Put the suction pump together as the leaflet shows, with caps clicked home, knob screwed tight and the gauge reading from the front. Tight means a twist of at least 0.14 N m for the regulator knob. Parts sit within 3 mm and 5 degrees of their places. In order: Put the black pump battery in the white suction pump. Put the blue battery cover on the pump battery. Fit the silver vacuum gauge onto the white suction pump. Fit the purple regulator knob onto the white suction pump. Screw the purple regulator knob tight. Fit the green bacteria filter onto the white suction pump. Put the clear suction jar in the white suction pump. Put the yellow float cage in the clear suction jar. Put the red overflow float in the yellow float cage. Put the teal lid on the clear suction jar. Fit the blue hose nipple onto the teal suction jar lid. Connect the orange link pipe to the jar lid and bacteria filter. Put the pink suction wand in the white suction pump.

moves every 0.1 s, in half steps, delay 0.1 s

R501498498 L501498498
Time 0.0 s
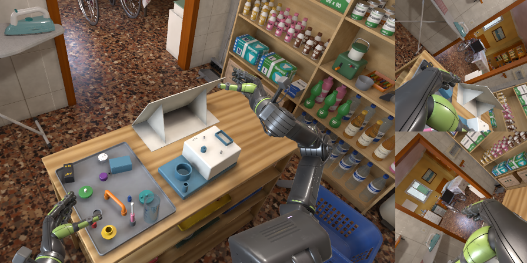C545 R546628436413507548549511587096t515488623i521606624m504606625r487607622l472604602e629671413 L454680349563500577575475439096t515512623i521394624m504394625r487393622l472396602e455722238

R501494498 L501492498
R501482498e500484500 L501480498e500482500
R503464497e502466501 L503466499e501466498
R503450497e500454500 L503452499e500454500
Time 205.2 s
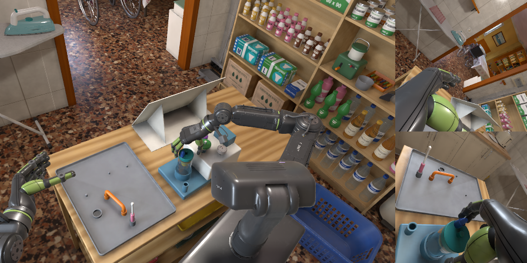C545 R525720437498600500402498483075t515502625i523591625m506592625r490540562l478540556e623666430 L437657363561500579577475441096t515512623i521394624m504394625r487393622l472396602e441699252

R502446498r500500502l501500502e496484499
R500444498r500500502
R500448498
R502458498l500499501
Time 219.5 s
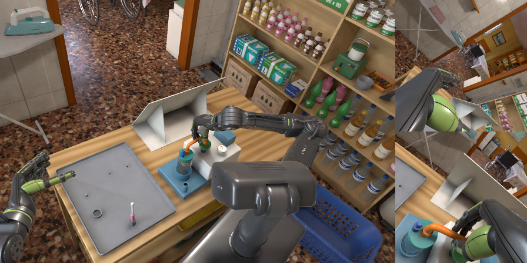C545 R534707445497600502442497582007t515535624i525556626m506558625r490543556l478542551e627667428 L437657363561500579577475441096t515512623i521394624m504394625r487393622l472396602e441699252

R500504498
hold
hold
hold
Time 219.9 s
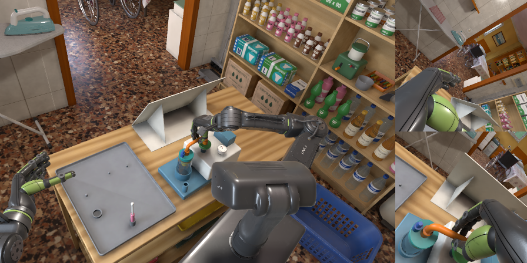C545 R534708445497600502442497582007t515535624i525556626m506558625r490543556l478542551e627667428 L437657363561500579577475441096t515512623i521394624m504394625r487393622l472396602e441699252

R502498498t501510497i498494498m500495498
Rt501500500i500499500m500499500
R502486498t500498500i500502500m500502500
R500470498t500496500i500504500m500505500
R500456498t500491500i500514500m500511500r500499502l500499501
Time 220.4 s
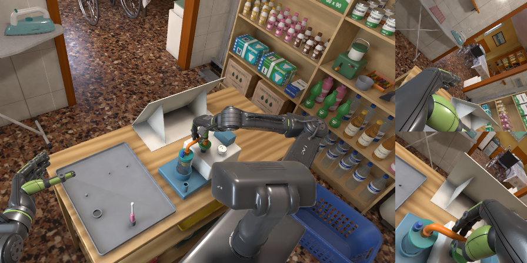C545 R534707445497600502442497582010t515532625i525557626m506559625r490543556l478542551e627667427 L437657363561500579577475441096t515512623i521394624m504394625r487393622l472396602e441699252

R500452498t500489500i499515499m500511500r500497503l500499504
R500454498t500493500i499510499r500499505l500499503
R502466498m500503500r500499503l501499506
R502480498r500501505
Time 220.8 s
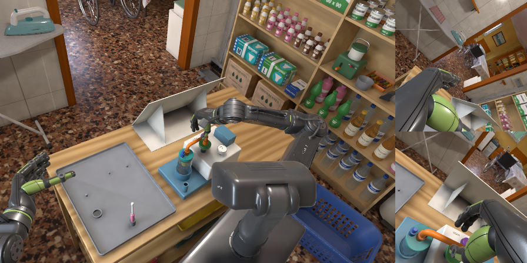C545 R534698445497600502442497582033t515523625i524571625m506570625r490541559l478540554e626665428 L437657363561500579577475441096t515512623i521394624m504394625r487393622l472396602e441699252

Ri500499500r500499505
Rr500499505l500500502
hold
hold
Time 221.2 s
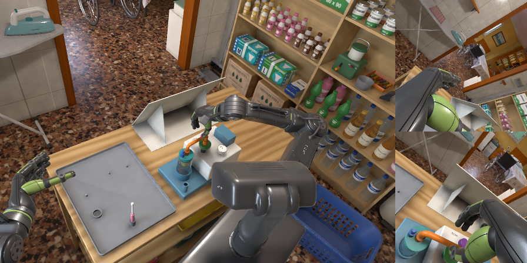C545 R534696445497600502442497582033t515522624i524571625m506571625r490540565l479540558e626664428 L437657363561500579577475441096t515512623i521394624m504394625r487393622l472396602e441699252

Rt500497501i500505502m499496498
Rt499486502i497517503m499483487
Rt499474500i494527500m499474469
Rt500471498i493528497m500477460
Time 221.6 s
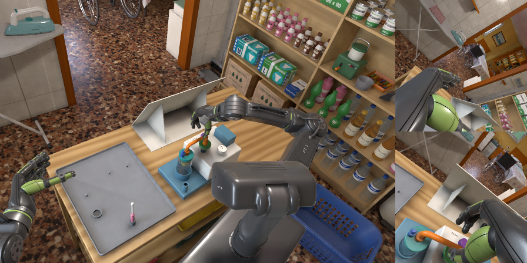C545 R534696445497600502442497582041t515514626i522582628m506560617r490540566l479540559e626664428 L437657363561500579577475441096t515512623i521394624m504394625r487393622l472396602e441699252

Rt501478497i494519496m501490468
Rm501498480
Rm501500491
Rm500500495
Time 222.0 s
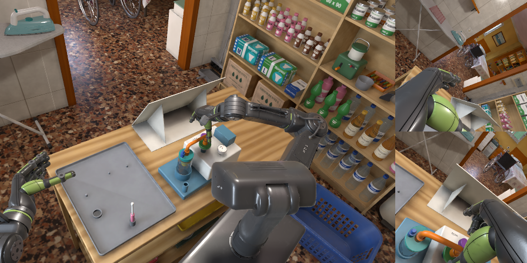C545 R534696445497600502442497582070t515489623i515604624m506543578r490540566l479540559e626664428 L437657363561500579577475441096t515512623i521394624m504394625r487393622l472396602e441699252

hold
hold
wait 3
R487492494503502504500t500504501i500498501
R473488490507504509500t500516501i500488501
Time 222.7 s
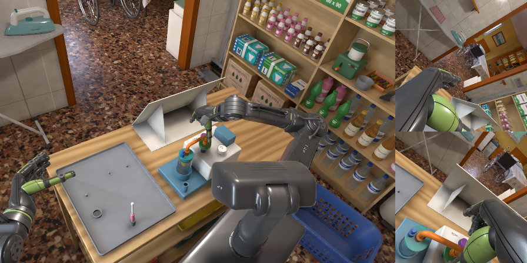C545 R534696445497600502442496582070t515488623i515604624m506543575r490540566l479540559e626664428 L437657363561500579577475441096t515512623i521394624m504394625r487393622l472396602e441699252

R460494483516506514500
R453504476524508519500t500513500i500488500
R442514466524508519500t500512500i500489500
R433522457520508519500t499514500i500488500e423470532
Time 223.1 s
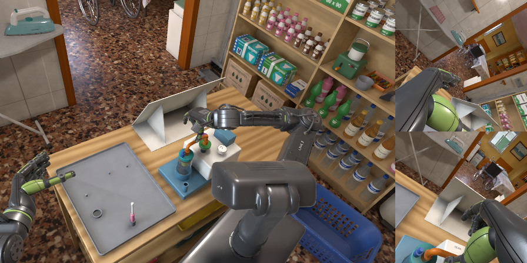C545 R524696442486598515448479583047t516505624i515590625m506543575r490540566l479540559e620662431 L437657363561500579577475441096t515512623i521394624m504394625r487393622l472396602e441699252

R428530448508508515500t500514500i500488500e399466533
R429534444498510512500t500505500i500493500e385472529
R432538438493510509500t500504500i500495500m500500499r500500499e376482522
R436540433491508509500t500501500i500496500m500500499r499500500e379494514
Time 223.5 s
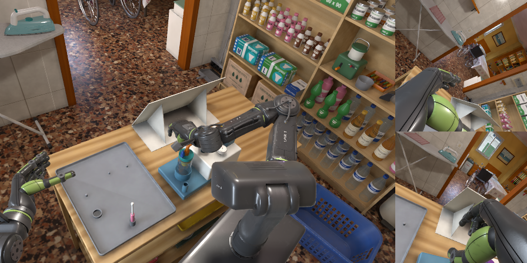C545 R508703432477595521456471585027t515518624i515577626m506543574r490540566l479540559e600656438 L437657363561500579577475441096t515512623i521394624m504394625r487393622l472396602e441699252

R445540428491508509500t500502500m501500500e378502504
R453542425491508507500t500504499i500493499m501500500
R458544422491508505500t501513498i501486497m500500497r500500497l500500498
R464546419489508505500t500503500i500496500m499500500r501500500l500499500
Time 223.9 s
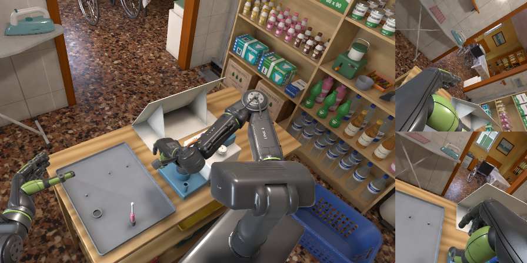C545 R496712416473595516462474589021t515521624i515571625m507543574r490540566l478540559e574656440 L437657363561500579577475441096t515512623i521394624m504394625r487393622l472396602e441699251

R471546417489508505500t500497501i500505501e395534474
R477548418487508506500r500500502l501500501e405536469
R483548419479506505500l501500501
R488548424471504508500
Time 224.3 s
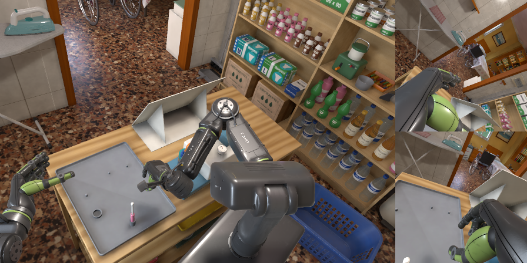C545 R489723398470595509469482593021t515521625i516572625m506543574r490540566l479539559e551663434 L436657363561500579577475441096t515512623i521394624m504394625r487393622l472396602e441699251

R493550432468502510500
R494550439472502512500
R494544455481500510500e484544486
R496536471e483524488
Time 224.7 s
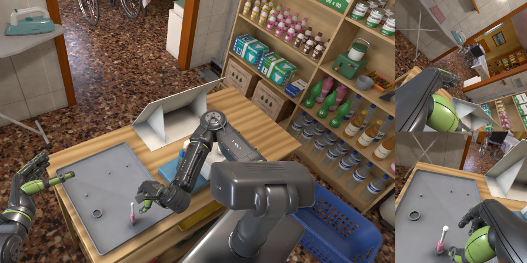C545 R486734383463593490471499596023t515520625i516573626m506543574r490540566l479539560e544675431 L437657363561500579577475441096t515512623i521394624m504394625r487393622l472396602e441699251

R498518488e489512490
hold
hold
hold
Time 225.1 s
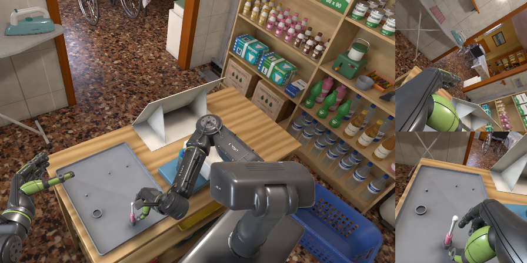C545 R485737380463592488471500596023t515520625i516573626m506543574r490540566l479539560e541679429 L436657363561499579577475441096t515512623i521394624m504394625r487393622l472396602e441699251

hold
hold
R504498503
hold
hold
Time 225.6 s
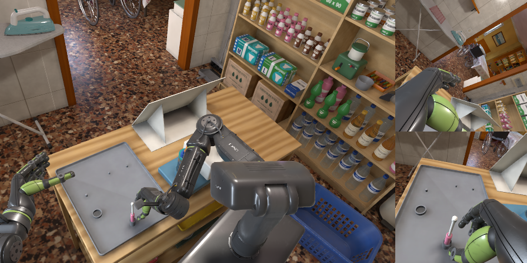C545 R485737381463592488471501596023t515520625i516573626m506543574r490540566l479539560e542679429 L437657363561500579577475441096t515512623i521394624m504394625r487393622l472396602e441699251

hold
R496508503
R485518506
R481530504
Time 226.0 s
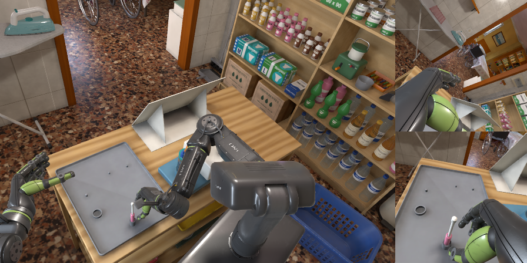C545 R484738381463592488471500596023t515520625i516573626m506543574r490540566l479539560e542679429 L437657363561500579577475441096t515512623i521394624m504394625r487393622l472396602e441699251

R484538502
R492538499e491518491
R496526497
R500512498
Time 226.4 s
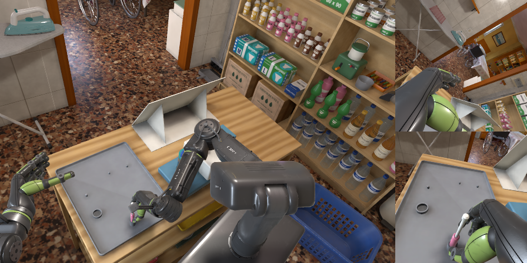C545 R481745382463592488471501596023t515520625i516573626m506543574r490540566l479539560e540683428 L436657363561500579577475441096t515512623i521394624m504394625r487393622l472396602e441699251

hold
hold
hold
Rt500507500i500495500
hold
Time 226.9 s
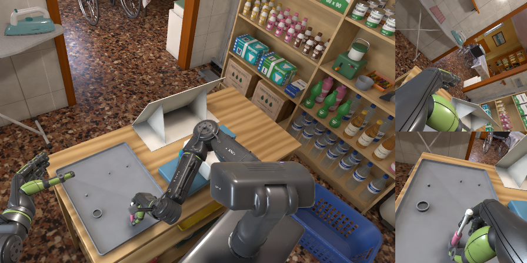C545 R480747381463592488471500596023t515520625i516573626m506543574r490540566l479539560e540684428 L437657363561500579577475441096t515512623i521394624m504394625r487393622l472396602e441699251

Rt500507500i500495500
Rt499506500i499495500
Rt499505500i499495500
Rt500505500i500494500
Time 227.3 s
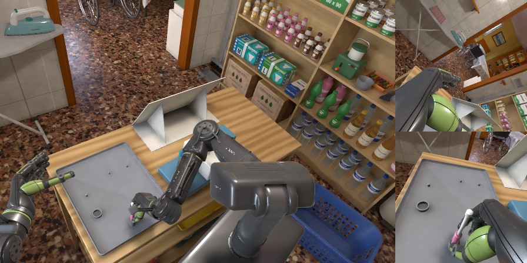C545 R480747381463592488471501596013t515527625i516568626m506543574r490540566l479539560e540684428 L437657363561500579577475441096t515512623i521394624m504394625r487393622l472396602e441699251

Rt500505500i500494500
Rt500505500i500494500
Rt500505500i501494500
Rt500502499i500497499
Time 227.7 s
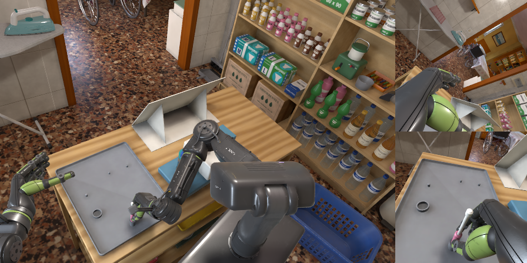C545 R480747381463592488471500596003t515534625i515561626m506543574r490540566l479539560e540684428 L437657363561500579577475441096t515512623i521394624m504394625r487393622l472396602e441699251

Rt501507497i501492497r500500499l500500499
Rt501514495i502487495m500500497r500500497l500500497
Rt502519493i503483493l501500497
Rt502518494i503484494r500500497
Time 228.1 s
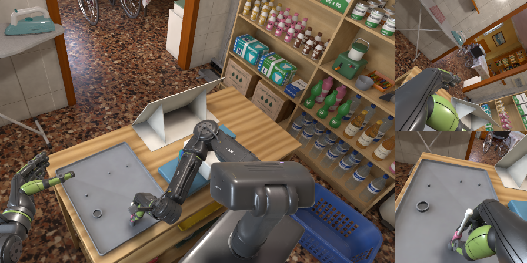C545 R480747381463592488471500596001t515535624i516559625m506544573r490540565l479539559e540684428 L437657363561500579577475441096t515512623i521394624m504394625r487393622l472396602e441699251

R502494500m500500497r500500497l501501497
R502486500m500500497
R502472500m500500497r500500497
R502456500m500500497r500500497l500500498
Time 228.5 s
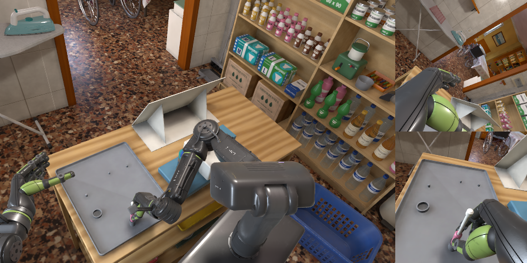C545 R480746381463592488471501596001t515536624i516559625m506544569r490540562l479540555e540684428 L437657363561500579577475441096t515512623i521394624m504394625r487393622l472396602e441699251

R502448500
R502446500m500500497r500501497l500500498e499466504
R502460500
R502478500m500500497l500501499
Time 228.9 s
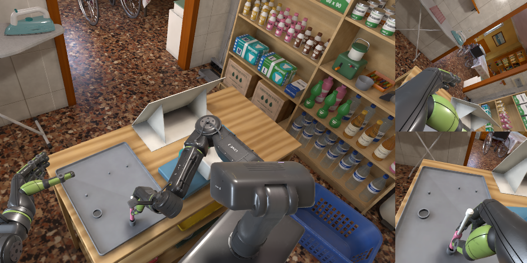C545 R480736381463592488471501596001t515536624i516559625m506544566r490540559l479540553e540678429 L437657363561500579577475441096t515512623i521394624m504394625r487393622l472396602e441699251

R504496501
Rm500501498r500501499l500501499
hold
hold
R502476502t503517494r499501499l500501499
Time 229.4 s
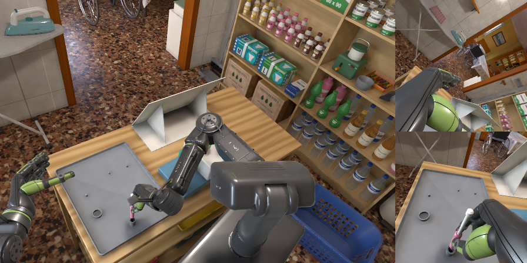C545 R480734381463592488471501596001t515536624i516559625m506545563r490541557l478541551e540677429 L437657363561500579577475441096t515512623i521394624m504394625r487393622l472396602e441699251

R501452504500498500500
R502430512502486500500e528446518
R504420519504474499500
R505426523510468497500
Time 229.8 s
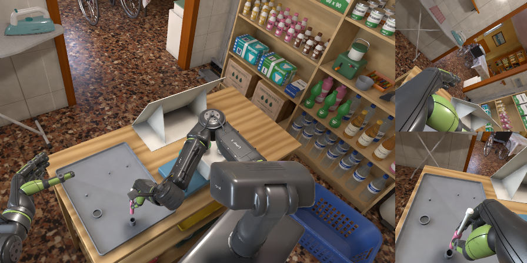C545 R480726383463592487467500594001t516536624i516559625m506545563r490542556l478542551e543671431 L436657363561499579577475441096t515512623i521394624m504394625r487393622l472396602e441699251

R505440523516466498500
R505454523523468497500
R505462523525470497500
R505468521526472499500
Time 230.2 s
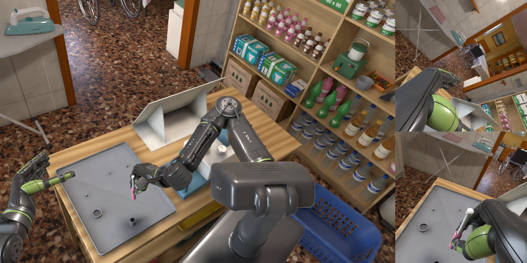C545 R481713388468594490446491583001t516536624i516559625m506545563r490542556l478542551e553660435 L437657363561500579577475441096t515512623i521394624m504394625r487393622l472396602e441699252

R507472521526474499500e529470506
R509476521524474499500
R511478522524472499500
R511482522522470499500
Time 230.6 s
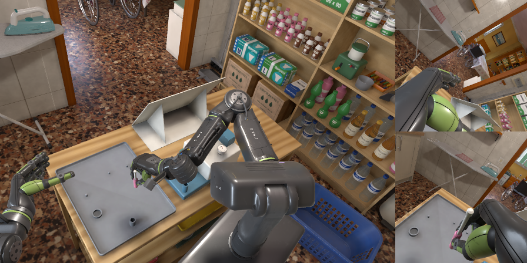C545 R482707393471596502430477567001t516536624i516559625m506545563r490542556l478542551e559654436 L436657363561499579577475441096t515512623i521394624m504394625r487393622l472396602e441699251

R513482524520468499500
R513482524518466498500
R515484524514466498500e568494507
R515488524513466496500
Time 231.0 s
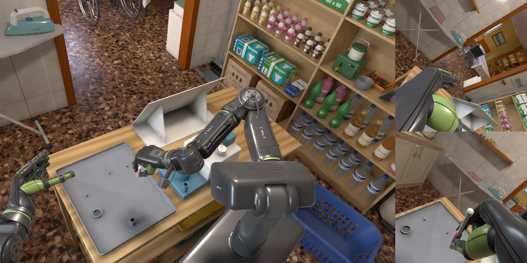C545 R484703398471595510416469545001t516536624i516559625m506545563r490542556l478542551e571653439 L437657363561500579577475441096t515512623i521394624m504394625r487393622l472396602e441699251

R515488524513466496500
R515490522513464496500
R517490522513464496500
R519492521513466494500
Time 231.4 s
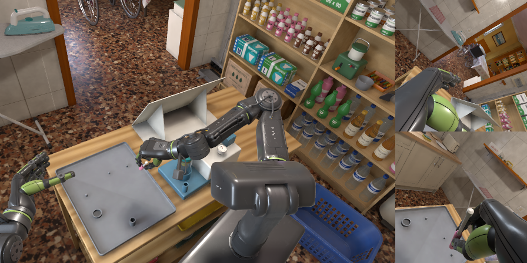C545 R487701403471595512407469518001t516536624i516559625m506545563r490542556l478542551e585652439 L437657363561500579577475441096t515512623i521394624m504394625r487393622l472396602e441699251

R519494521513466494500
R520496519513464494500
R520496519511464493500e534488490
R520498517511464493500
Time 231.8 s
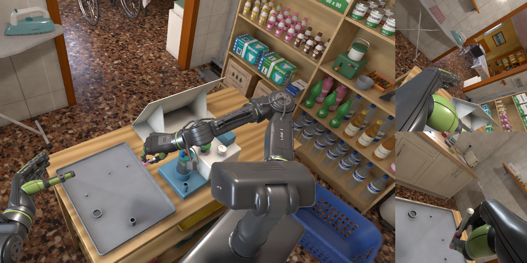C545 R490700408472595514404473491001t516536624i516559625m506545563r490542556l478542551e596652438 L437657363561500579577475441096t515512623i521394624m504394625r487393622l472396602e441699251

R520498517513464496500
R520500515513464494500
R522500515513464494500
R524500513513464494500
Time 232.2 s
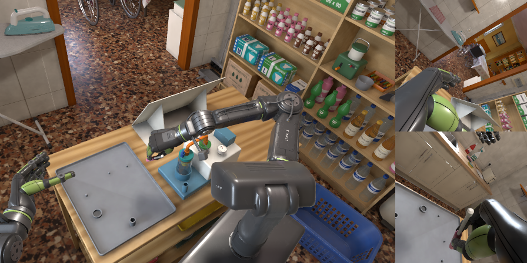C545 R494700412473595515409480464001t516536624i516559625m506545563r490542556l478542551e601651437 L437657363561500579577475441096t515512623i521394624m504394625r487393622l472396602e441699251

R526502514513464492500
R525504511511464491500
R525506509511464491500
R527506510511464491500
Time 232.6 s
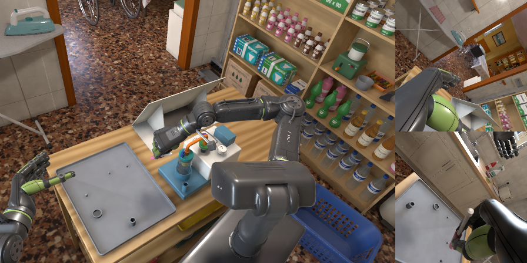C545 R499701415474595516421489440001t516536624i516559625m506545563r490542556l478542551e604654437 L437657363561500579577475441096t515512623i521394624m504394625r487393622l472396602e441699251

R527506510511464491500
R527508508511464491500
R527510506511464491500
R527510506511464491500e494494501
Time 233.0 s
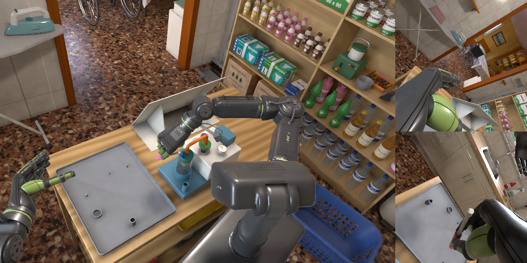C545 R505703417476595517439499421001t516536624i516559625m506545563r490542556l478542551e604656437 L437657363561500579577475441096t515512623i521394624m504394625r487393622l472396602e441699251

R527512506511464491500
R527512506508464489500
R528512504504466484500
R526512503503470478500
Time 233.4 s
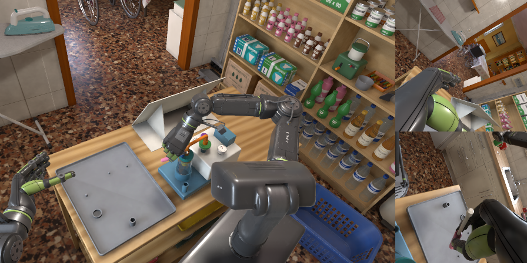C545 R511706418477596518463508408001t516536624i516559625m506545563r490542556l478542551e602656437 L437657363561500579577475441096t515512623i521394624m504394625r487393622l472396602e441699251

R522512501499472474500
R518514500496474471500
R518514500496476471500
R516512500496478469500
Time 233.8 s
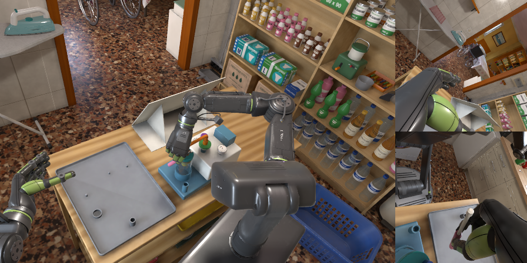C545 R516709419491599514485512402001t516536624i516559625m506545563r490542556l478542551e595655439 L437657363561500579577475441096t515512623i521394624m504394625r487393622l472396602e441699251

R516514498494480469500
R516514498494480469500e441494500
R516518498494480469500e440494498
R514520498494480469500
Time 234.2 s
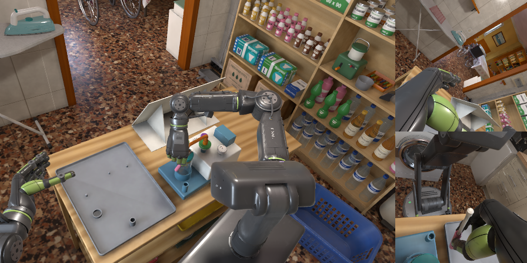C545 R520712419512599509504509400001t516536624i516559625m506545563r490542556l478542551e583654440 L437657363561500579577475441096t515512623i521394624m504394625r487393622l472396602e441699251

R517524496496478469500
R519534494495474473500
R521544495497474479500
R517546496500484488500
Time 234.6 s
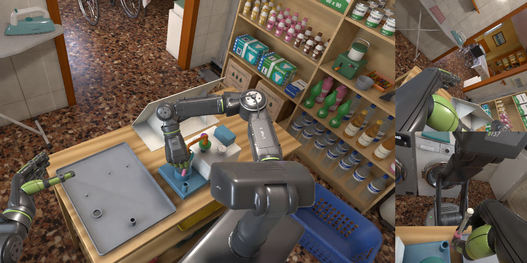C545 R524718418532594509522502402001t516536624i516559625m506545563r490542556l478542551e572656439 L437657363561500579577475441096t515512623i521394624m504394625r487393622l472396602e441699251

R512540498
R506524499
R504508499
hold
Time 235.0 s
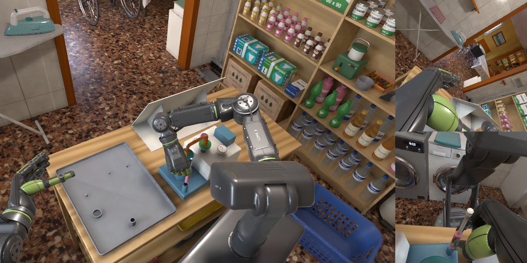C545 R526726418536593511529500404001t516536624i516559625m506545563r490542556l478542551e569660439 L437657363561500579577475441096t515512623i521394624m504394625r487393622l472396602e441699251

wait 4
R502498498
hold
hold
R501502496
R499504496
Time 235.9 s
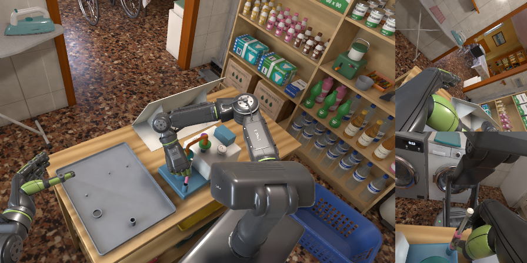C545 R526727418536593511529501404001t516536624i516559625m506545563r490542556l478542551e569660439 L437657363561500579577475441096t515512623i521394624m504394625r487393622l472396602e441699251

R501506496498500498500
R502506498
R502506498500500500500e494500499
R502508498e494498499
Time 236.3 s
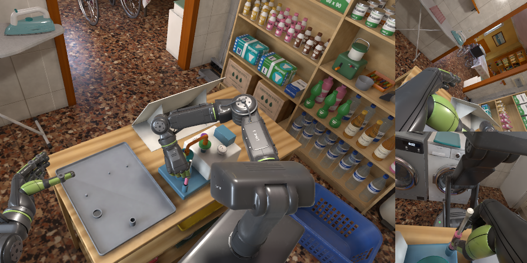C545 R526728417537592511529499404001t516536624i516559625m506545563r490542556l478542551e568661439 L437657363561500579577475441096t515512623i521394624m504394625r487393622l472396602e441699251

R502508498
R502508500
R502504500
hold
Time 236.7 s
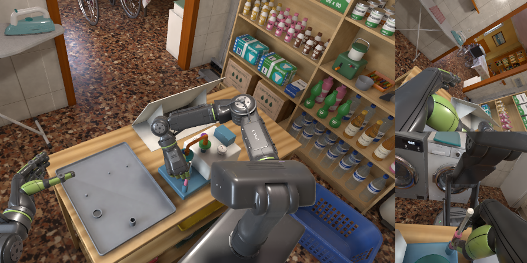C545 R526730417537592511529500404001t516536624i516559625m506545563r490542556l478542551e567661439 L437657363561500579577475441096t515512623i521394624m504394625r487393622l472396602e442698251

hold
R502506500
R502514500
R502520498
R502522498
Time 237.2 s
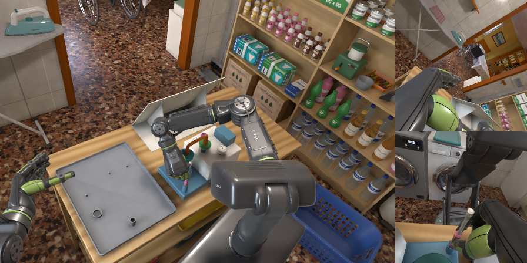C545 R526732417537592511529500404001t516536624i516559625m506545563r490542556l478542551e567662439 L437657363561500579577475441096t515512623i521394624m504394625r487393622l472396602e442698251

R502524498
R502524498
R502520500
R502514500
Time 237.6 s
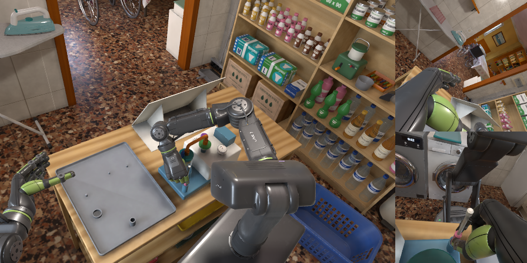C545 R526737417537592511529500404001t516536624i516559625m506545563r490542556l478542551e566665439 L437657363561500579577475441096t515512623i521394624m504394625r487393622l472396602e442698251

R502508498
hold
hold
hold
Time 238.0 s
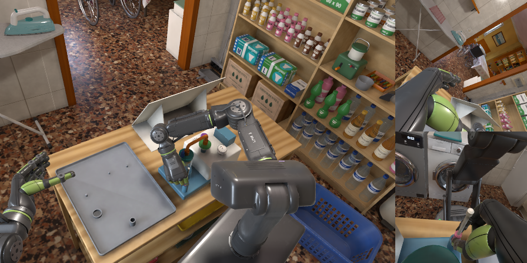C545 R526740417537592511529500404001t516536624i516559625m506545563r490542556l478542551e565667439 L437657363561500579577475441096t515512623i521394624m504394625r487393622l472396602e442698251

Rt502509497i501492497
Rt499500500i500499500
R496484497t500498500i500502500e494486497
R492464497t500496500i500504500
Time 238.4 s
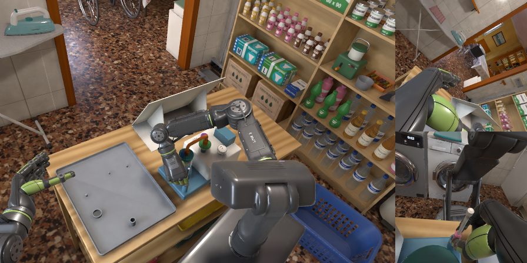C545 R526739417537592511529500404002t516534624i516560626m506545563r490542556l478542551e565667439 L437657363561500579577475441096t515512623i521394624m504394625r487393622l472396602e442698251

R489446494t500491500i499508500m500500502r500499502l500499501
R487438494i499508500m500500504r500499506l501497503
R488446496i499505500m500499504r500499505l500499504
R492458497m500499507l500499503
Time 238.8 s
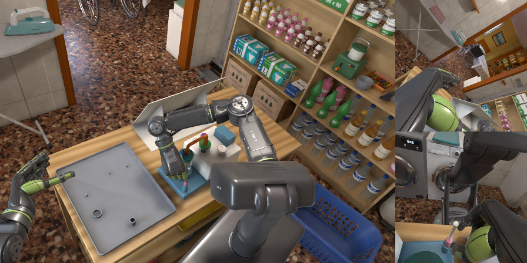C545 R523728416536593511529500404015t516526625i516568626m506545566r490541559l478540553e565662439 L437657363561500579577475441096t515512623i521394624m504394625r487393622l472396602e441699251

R496476497m500500504r500500502l501499506
Rm500501504r500500502
Rm500500502
Rm500500502r500500502
